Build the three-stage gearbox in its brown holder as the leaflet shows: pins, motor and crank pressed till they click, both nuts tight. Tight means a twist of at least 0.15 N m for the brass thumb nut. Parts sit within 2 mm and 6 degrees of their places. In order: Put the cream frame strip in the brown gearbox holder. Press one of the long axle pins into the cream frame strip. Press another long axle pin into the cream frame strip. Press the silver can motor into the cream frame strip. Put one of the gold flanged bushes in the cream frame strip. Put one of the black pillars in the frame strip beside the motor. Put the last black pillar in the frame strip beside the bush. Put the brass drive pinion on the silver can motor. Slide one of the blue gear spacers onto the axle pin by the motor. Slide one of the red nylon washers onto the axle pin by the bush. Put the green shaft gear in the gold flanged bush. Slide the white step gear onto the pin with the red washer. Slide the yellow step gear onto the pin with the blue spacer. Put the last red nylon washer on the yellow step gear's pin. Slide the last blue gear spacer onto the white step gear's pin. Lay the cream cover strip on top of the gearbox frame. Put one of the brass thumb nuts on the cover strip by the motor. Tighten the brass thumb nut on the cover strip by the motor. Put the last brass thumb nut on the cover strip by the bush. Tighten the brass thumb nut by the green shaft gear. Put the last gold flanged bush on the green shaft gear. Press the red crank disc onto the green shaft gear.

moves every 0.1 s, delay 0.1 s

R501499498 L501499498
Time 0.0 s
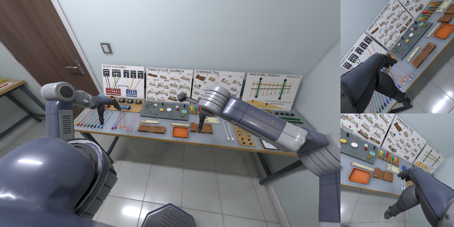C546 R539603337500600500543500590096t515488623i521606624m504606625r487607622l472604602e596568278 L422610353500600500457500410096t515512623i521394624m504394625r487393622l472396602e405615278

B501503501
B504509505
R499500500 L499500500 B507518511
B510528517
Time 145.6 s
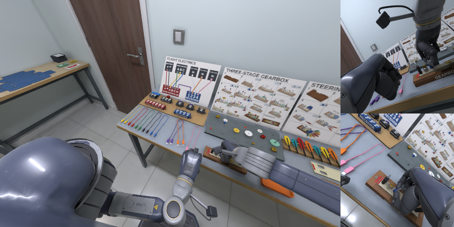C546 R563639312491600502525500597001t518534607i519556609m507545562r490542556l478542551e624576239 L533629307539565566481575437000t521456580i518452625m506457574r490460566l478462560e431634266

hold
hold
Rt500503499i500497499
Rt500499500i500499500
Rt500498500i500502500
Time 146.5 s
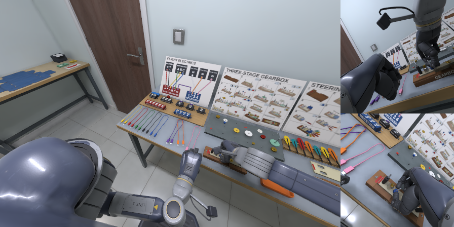C546 R563639312491600502525500597005t518531607i518559609m507545562r490542556l478542551e624577238 L533629307539565566481575437000t521456580i518452625m506457574r490460566l478462560e431634266

Rt500498499m500500507r500499507l500499504
Rm500500506
Rm500499505r500500504l501498504
Rr500500502
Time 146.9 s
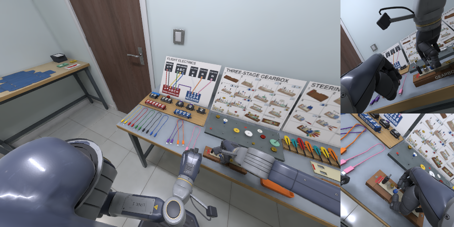C546 R563639312491600502525500597013t518527606i517566608m507544572r490540564l478540556e624577238 L533629307539565566481575437000t521456580i518452625m506457574r490460566l478462560e431634266

Rr500500502l501499503
hold
hold
R500495499
R500488499
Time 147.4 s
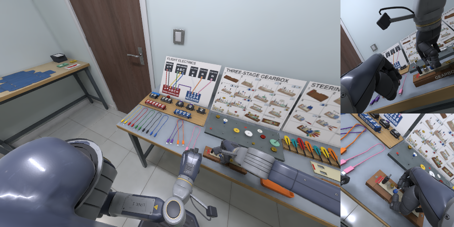C546 R563639312491600502525500597012t518527606i517566608m507543574r490541566l479539559e624576238 L533629307539565566481575437000t521456580i518452625m506457574r490460566l478462560e431634266

R499480499e502486501
R499474499e502480502
R499474501
R499478503500501500500
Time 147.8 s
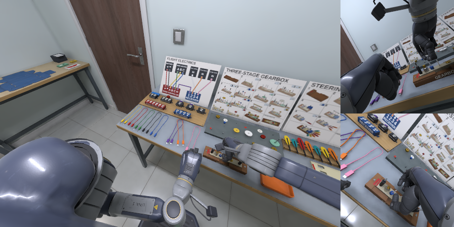C546 R563629312491600503525500597013t518527606i517567608m507543574r490541566l479539559e625569239 L533629307539565566481575437000t521456580i518452625m506457574r490460566l478462560e431634266

R499485508500504499500
R499493516500507499500
R499499524500510499500
R499502531499514498500e484499536
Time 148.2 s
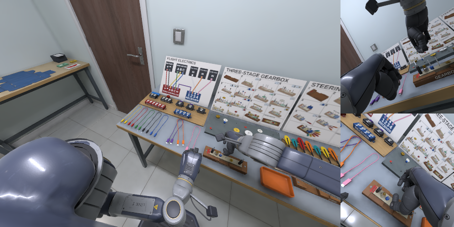C546 R563624318492600503533500594013t518527606i517567608m507543574r490541566l479539559e622568247 L533629307539565566481575437000t521456580i518452625m506457574r490460566l478462560e431634266

R499503536499516497500e480498540
R498503538500517497500e476500540
R498503538500517497500e473504538
R499503538500517497500e470504536
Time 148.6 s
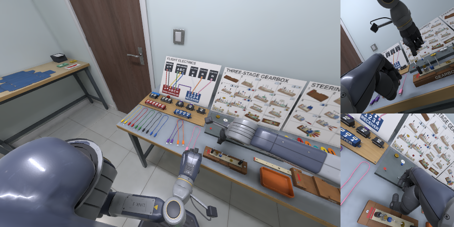C546 R563626333496600503554500584013t518527606i517567608m507543574r490541566l479539559e612568264 L533629307539565566481575437000t521456580i518452625m506457574r490460566l478462560e431634266

R499503536500517498500e469503533
R499503534500515498500e470500529
R499503529500513498500
R499504523500511498500
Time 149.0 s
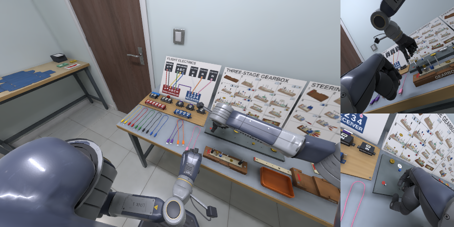C546 R563627349500600502573499569013t518527606i517567608m507543574r490541566l479539559e599568276 L533628307539565566481575437000t521456580i518452625m506457574r490460566l478462560e431634265

R499508516500509498500
R500513511500508498500
R500516507501507499500
R500518503501505499500
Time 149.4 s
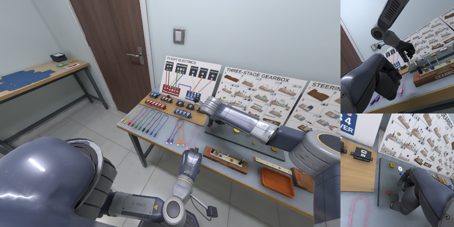C546 R563632356502600501581497558013t518527606i517567608m507543574r490541566l479539559e591572281 L533628307539565566481575437000t521456580i518452625m506457574r490460566l478462560e431634265

R500514501
R500506500
hold
hold
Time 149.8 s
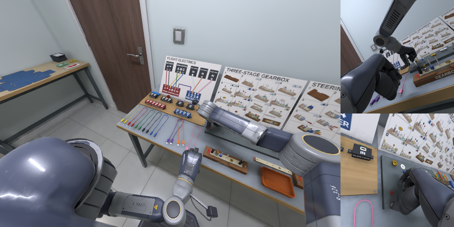C546 R563637357503600502583496555013t518527606i517567608m507543574r490541566l479539559e589574282 L533628307539565566481575437000t521456580i518452625m506457574r490460566l478462560e431634265

R501505498
R501511498
R501513498e498504500
R500511499
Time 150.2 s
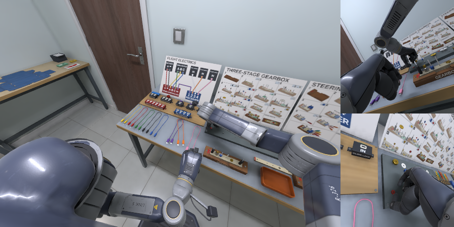C546 R563640357503600502583496556013t518527606i517567608m507543574r490541566l479539559e589576281 L533628307539565566481575437000t521456580i518452625m506457574r490460566l478462560e431634265

R500507499
R499505499
hold
hold
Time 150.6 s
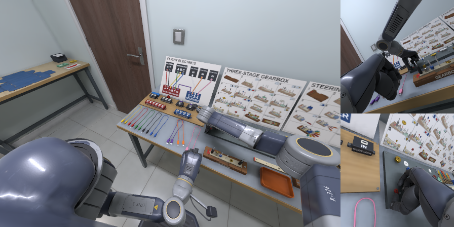C546 R563644357503600502583496556013t518527606i517567608m507543574r490541566l479539559e589578281 L533629307539565566481575437000t521456580i518452625m506457574r490460566l478462560e431634265

hold
Rt500505500i501495500
hold
hold
Ri500495500
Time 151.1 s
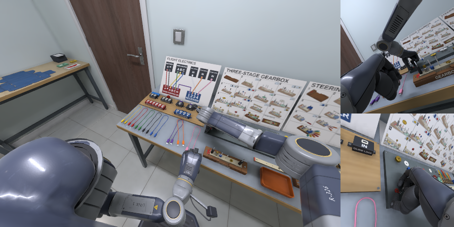C546 R563644357503600502583496556007t518531606i518562608m507543574r490541566l479539559e589578281 L533629307539565566481575437000t521456580i518452625m506457574r490460566l478462560e431634265

Ri500495500
Rt500501500i500495500
Rt500503500i501495500
Rt500504500i501495500
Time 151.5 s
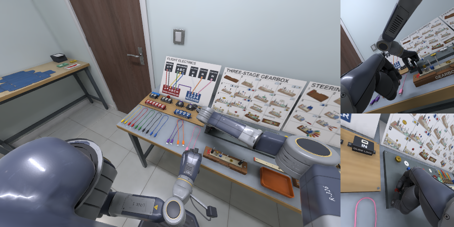C546 R563644357503600502583496556002t518533606i518557608m507543574r490541566l479539559e589578281 L533629307539565566481575437000t521456580i518452625m506457574r490460566l478462560e431634265

Ri501495500
Rt500500499i500499499
Rt500503498i500497497m500500498r500500498l500500499
R500500499i500496497m500500497r500500497l501500497
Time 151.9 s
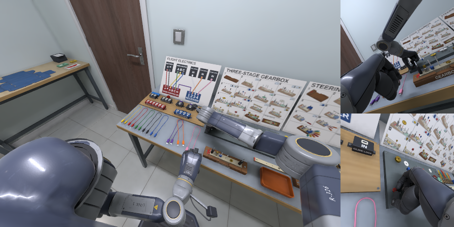C546 R563644357503600502583496556001t518534607i519555609m507543574r490541566l479539559e589578281 L533629307539565566481575437000t521456580i518452625m506457574r490460566l478462560e431634266

Rt501505498m500500497
Rm500500497r500500497
Rt500504498m500500497r500500497l500500498
Rm500500497l500500498
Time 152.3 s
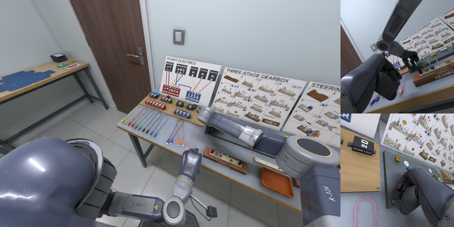C546 R563644357503600502583496556000t518534606i519555608m507543570r490540563l479539556e589578281 L533629307539565566481575437000t521456580i518452625m506457574r490460566l478462560e431634266

Rm500500497r500500497l500501498
R500497499
R500493499m500500497r500501497l500501498
R500490499
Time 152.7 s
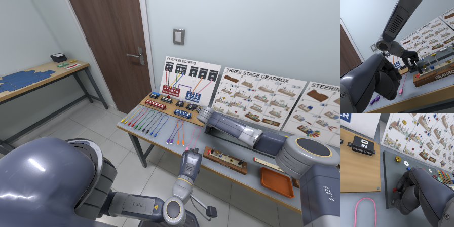C546 R563643356503600502583496556000t517534606i519555608m507543567r490540560l479540554e589577281 L533629307539565566481575437000t521456580i518452625m506457574r490460566l478462560e431634265

R500490499
R500487499500499500500m500501499r500501499l500501499
R500483499500497500500
R500480498500494500500
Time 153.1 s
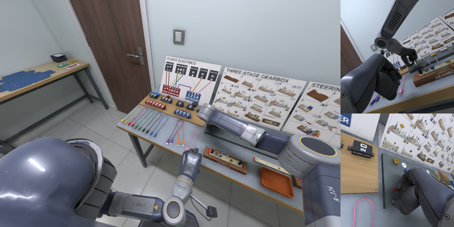C546 R563638356503600502582496557001t517534606i519555608m507544565r490542558l478541552e590575281 L533629307539565566481575437000t521456580i518452625m506457574r490460566l478462560e431634265

R501479496500493500500e511487495
R501482492500492501500e514486493
R501488486500492501500e517493489
R503492477500490500500e522497484
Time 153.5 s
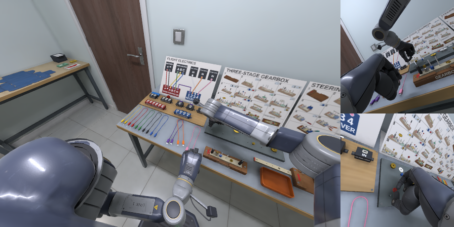C546 R563630354502600502576497565001t517534606i519555608m507544564r490542558l478541552e597570277 L533629307539565566481575437000t521456580i518452625m506457574r490460566l478462560e431634265

R504494469500488500500e528496478
R505494463499486500500e532494472
R506493459499484501500e531495468
R506493457499483501500e532496462
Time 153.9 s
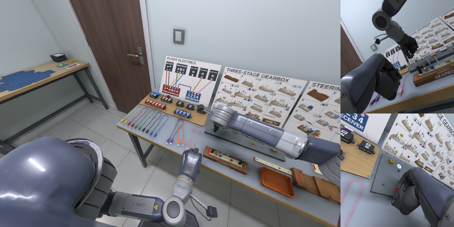C546 R565627341502600502562497579001t517534606i519555608m507544564r490542558l478541552e610567266 L533629307539565566481575437000t521456580i518452625m506457574r490460566l478462560e431634265

R505494457500483501500e529496460
R505496457500483501500e526494458
R505498458499483500500e524494456
R505498462499485500500e519496458
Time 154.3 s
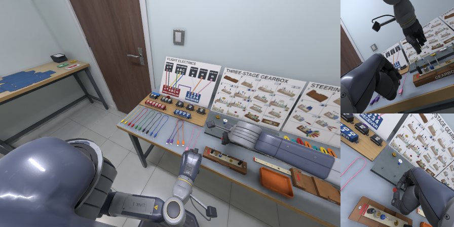C546 R568626322500600503540497592001t517534606i519555608m507544564r490542558l478541552e622565248 L533629307539565566481575437000t521456580i518452625m506457574r490460566l478462560e431634266

R504500469499488501500e514496464
R502504477499492501500
R501508486
R500508493
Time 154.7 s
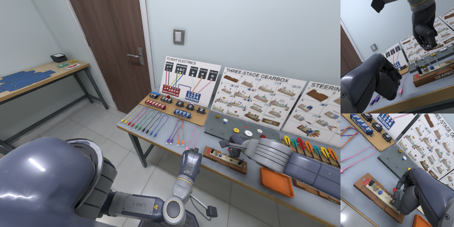C546 R569627310499600502525498597001t517534606i519555608m507544564r490542558l478541552e626565236 L533629307539565566481575437000t521456580i518452625m506457574r490460566l478462560e431634266

hold
hold
hold
R499504499
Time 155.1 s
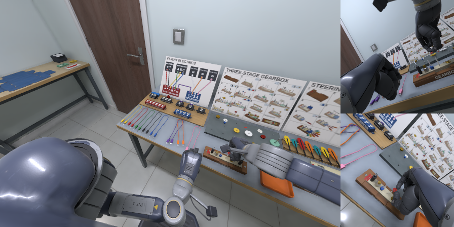C546 R569628309499600502525499597001t517534606i519555608m507544564r490542558l478541552e626566235 L533629307539565566481575437000t521456580i518452625m506457574r490460566l478462560e431634266

R499509499
R499509499
R500505499
R500503499
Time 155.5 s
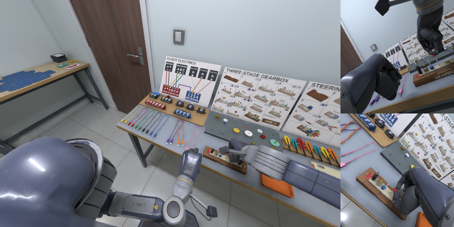C546 R569631309499600502525499597001t517534606i519555608m507544564r490542558l478541552e626568235 L533629307539565566481575437000t521456580i518452625m506457574r490460566l478462560e431634266

R500502500
hold
R499501499
R499501499
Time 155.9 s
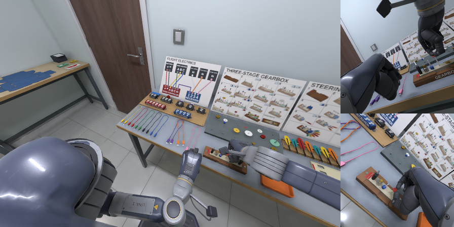C546 R569632309499600502525499597001t517534606i519555608m507544564r490542558l478541552e626569235 L533629307539565566481575437000t521456580i518452625m506457574r490460566l478462560e431634266

hold
hold
R500498499
R500496499
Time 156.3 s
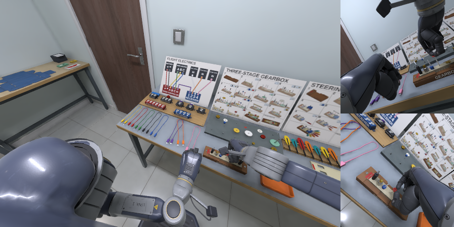C546 R569632309499600502525499597001t517534606i519555608m507544564r490542558l478541552e626569235 L533629307539565566481575437000t521456580i518452625m506457574r490460566l478462560e431634266

R499494500
R499494500
R499494499
R499494499
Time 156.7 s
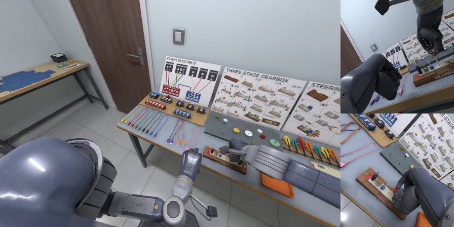C546 R569630309499600502525499597001t517534606i519555608m507544564r490542558l478541552e626567235 L533629307539565566481575437000t521456580i518452625m506457574r490460566l478462560e431634266

hold
hold
hold
R498504499500500493500
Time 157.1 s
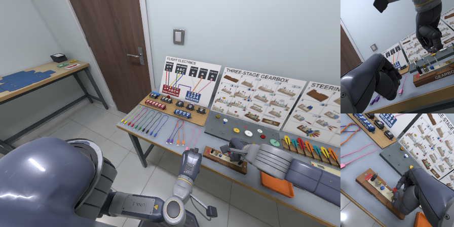C546 R569629309499600502525499597001t517534606i519555608m507544564r490542558l478541552e626567235 L533629307539565566481575437000t521456580i518452625m506457574r490460566l478462560e431634266

R497508499500500488500e492496526
R497506500500500490500
R499503500500500495500
R499503499500500498500
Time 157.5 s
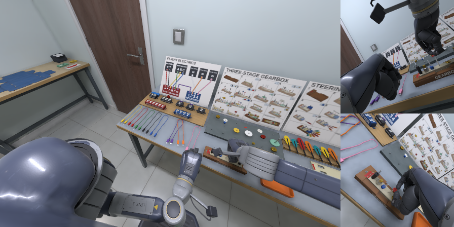C546 R569631309512599502524496597001t517534606i519555608m507544564r490542558l478541552e624566243 L533629307539565566481575437000t521456580i518452625m506457574r490460566l478462560e431634265

hold
R499501499
hold
hold
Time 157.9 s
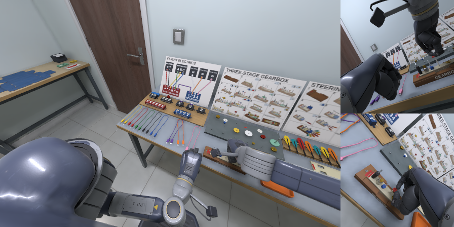C546 R569632309513599502525495597001t517534606i519555608m507544564r490542558l478541552e623566244 L533629307539565566481575437000t521456580i518452625m506457574r490460566l478462560e431634266

R500499499
R500497499
R499495499
R499493499
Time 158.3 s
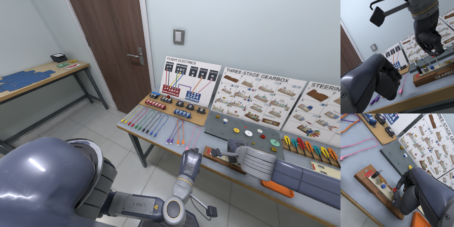C546 R569631309513599501525495597001t517534606i519555608m507544564r490542558l478541552e623566243 L533629307539565566481575437000t521456580i518452625m506457574r490460566l478462560e431634266

R499493499
R500494499
hold
hold
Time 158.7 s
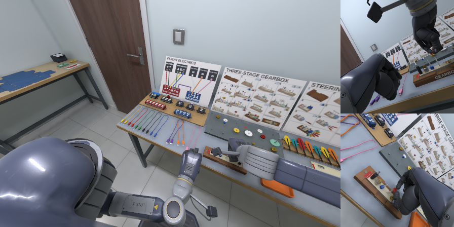C546 R569629309513599502524495597001t517534606i519555608m507544564r490542558l478541552e624565243 L533629307539565566481575437000t521456580i518452625m506457574r490460566l478462560e431634266

hold
R499504500
R499508501
R500508501
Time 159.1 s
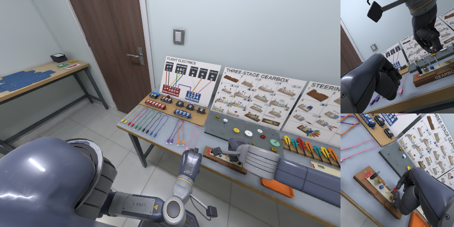C546 R569630309513599502524495597001t517534606i519555608m507544564r490542558l478541552e623566243 L533629307539565566481575437000t521456580i518452625m506457574r490460566l478462560e431634266

R500505500
R499502499
R499502499
hold
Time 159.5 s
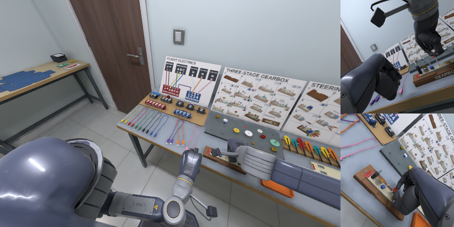C546 R569632309513599502525495597001t517534606i519555608m507544564r490542558l478541552e623567243 L533629307539565566481575437000t521456580i518452625m506457574r490460566l478462560e431634266

hold
hold
hold
R499504499e499499502
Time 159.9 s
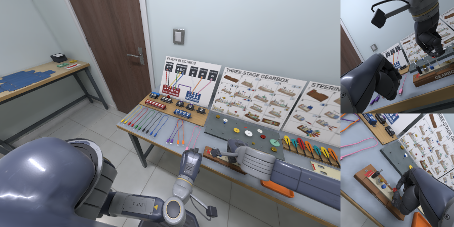C546 R569632309513599502524495597001t517534606i519555608m507544564r490542558l478541552e623567243 L533629307539565566481575437000t521456580i518452625m506457574r490460566l478462560e431634266

R499508499
R500510499
R500511499
R500511499
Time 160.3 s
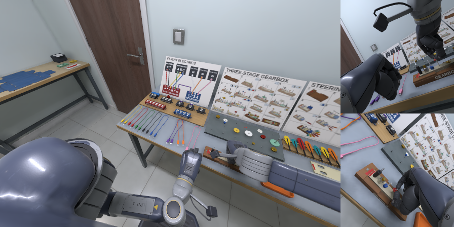C546 R569636309513599501524495597001t517534606i519555608m507544564r490542558l478541552e623569243 L533629307539565566481575437000t521456580i518452625m506457574r490460566l478462560e431634266

R499510500
R499508500
R499505499
hold
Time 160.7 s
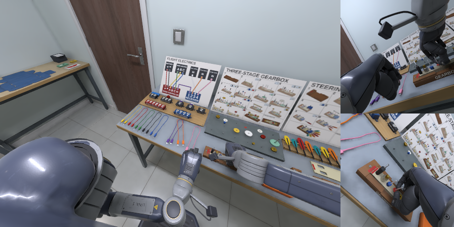C546 R570640309513599501524495597001t517534606i519555608m507544564r490542558l478541552e623572244 L533629307539565566481575437000t521456580i518452625m506457574r490460566l478462560e431634266

hold
hold
R500500500
hold
hold
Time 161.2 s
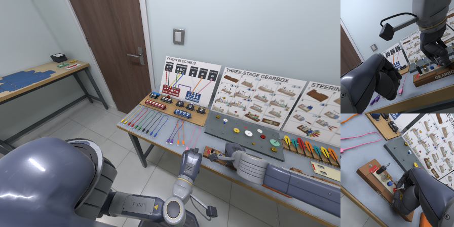C546 R570641309512599502524495597001t517534606i519555608m507544564r490542558l478541552e623572243 L533629307539565566481575437000t521456580i518452625m506457574r490460566l478462560e431634266

R500499499
hold
hold
hold
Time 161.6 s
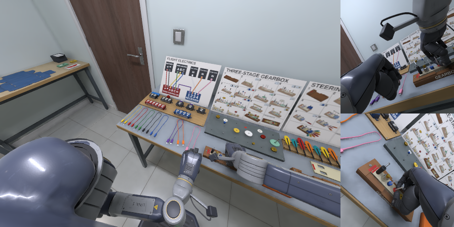C546 R570640309513599502524495597001t517534606i519555608m507544564r490542558l478541552e623572243 L533629307539565566481575437000t521456580i518452625m506457574r490460566l478462560e431634266

R500499500
Rt502504498
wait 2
Rt501503498i501497498
Rt500501499i500499499
